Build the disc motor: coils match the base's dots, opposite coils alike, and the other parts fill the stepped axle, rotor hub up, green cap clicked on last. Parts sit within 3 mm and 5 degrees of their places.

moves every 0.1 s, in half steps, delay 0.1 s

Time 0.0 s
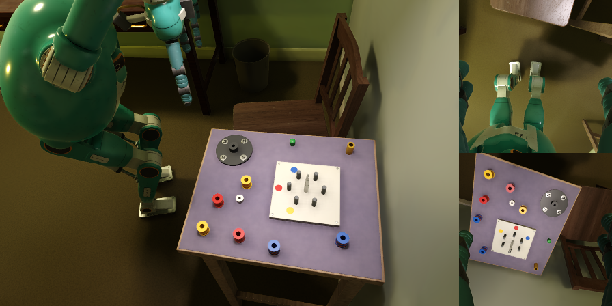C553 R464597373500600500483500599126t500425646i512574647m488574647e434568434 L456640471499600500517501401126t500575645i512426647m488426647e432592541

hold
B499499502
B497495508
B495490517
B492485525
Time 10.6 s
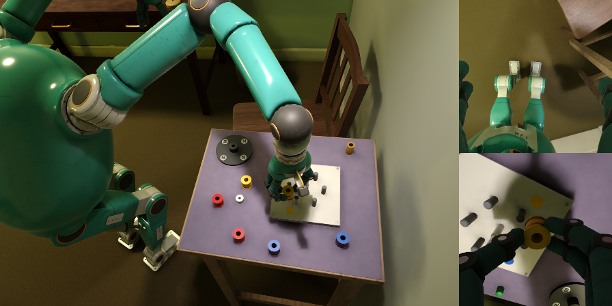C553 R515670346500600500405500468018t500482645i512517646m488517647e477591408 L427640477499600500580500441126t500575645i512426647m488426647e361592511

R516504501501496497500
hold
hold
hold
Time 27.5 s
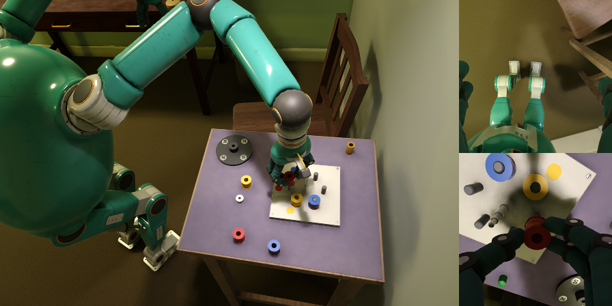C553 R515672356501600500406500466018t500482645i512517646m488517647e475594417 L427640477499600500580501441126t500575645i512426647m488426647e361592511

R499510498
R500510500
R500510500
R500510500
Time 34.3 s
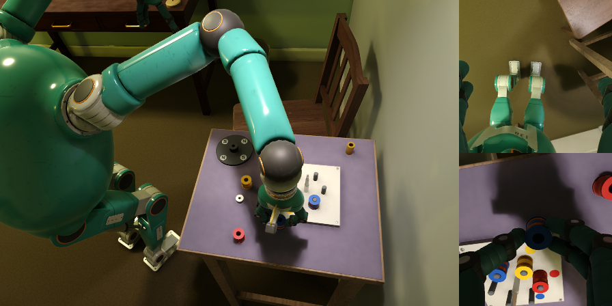C553 R508670330500600500405500530019t500482645i512518646m488519647e483598397 L427640477499600500580501441126t500575645i512426647m488426647e361592511

R538444588500532500500t500512496i500491497m500490497
R538464588502532499500t500513495i500490497m500489497
R537484586502530499500
R535506583500526500500m500489496
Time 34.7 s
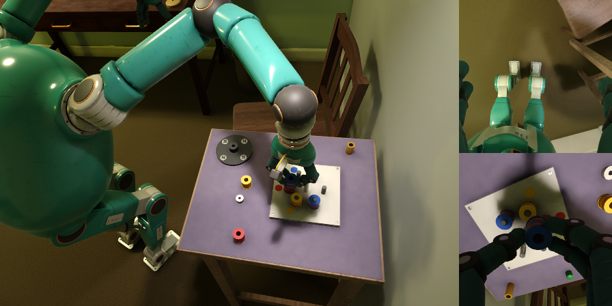C553 R515660350501600500414501551018t500483645i512518646m488519647e478597412 L427640477499600500580501441126t500575645i512426647m488426647e361592511

R531524574500522500500
R522542551502516499500
R513550527502510499500
R505542511
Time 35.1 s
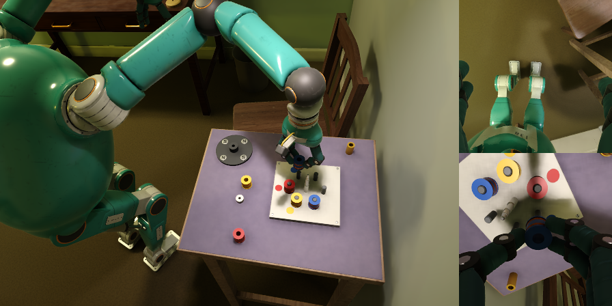C553 R521666363501600500423501563018t500483645i512518646m488519646e476601422 L427640477499600500580501441126t500575645i512426647m488426647e361592511

R501528502
R500514500
hold
hold
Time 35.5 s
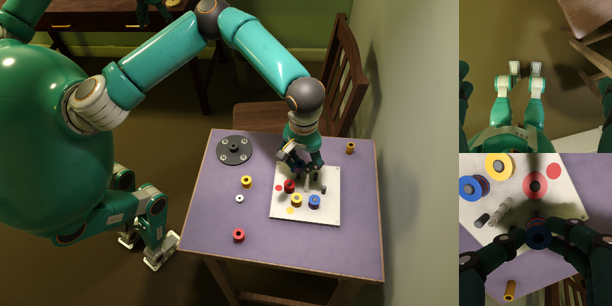C553 R522672364501600500423501564018t500483645i512518646m488519646e476605423 L427640477499600500580501440126t500575645i512426647m488426647e361592511

hold
R499500498
R499500498499500503500
R499502498500500504500
R501506497500500504500
R500510496
R499510498499500503500
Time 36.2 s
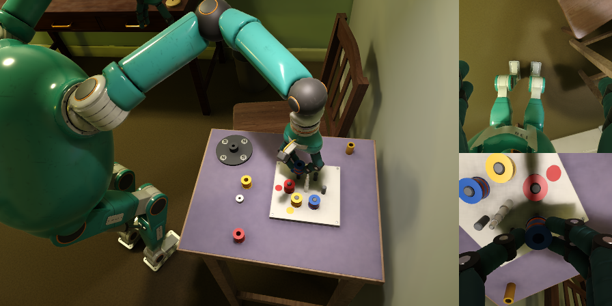C553 R521672364498600500423499564018t500483645i512518646m488519646e477605422 L427640477499600500580500441126t500575645i512426647m488426647e361592511

R498510501
R500510500
R501512502
R500500500
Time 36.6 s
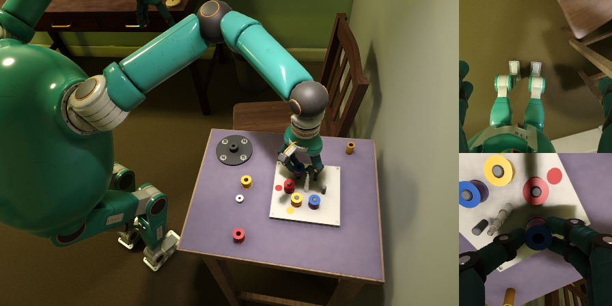C553 R521674363497600499423499564018t500483645i512518646m488518646e477607422 L426640477499600500580500441126t500575645i512426647m488426647e361592511

R501498502
hold
hold
hold
hold
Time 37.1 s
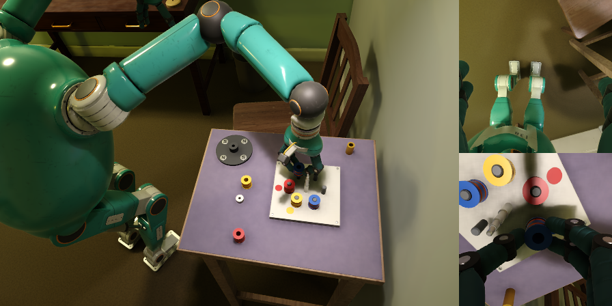C553 R521674363497600499423498564018t500483645i512518646m488518646e477607422 L427640477499600500580501441126t500575645i512426647m488426647e361592511

hold
R502498504496500502500
R503500505491500504500
R504504505
R503506501496500502500
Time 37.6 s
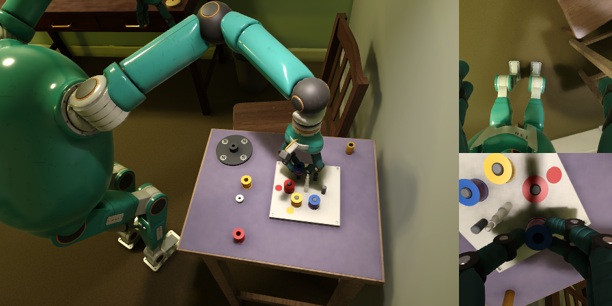C553 R522674364496600496423499564018t500483645i512518646m488518646e477608423 L426640477499600500580501441126t500575645i512426647m488426647e361592511

R500508500
R500510500
R500510500
R500510500
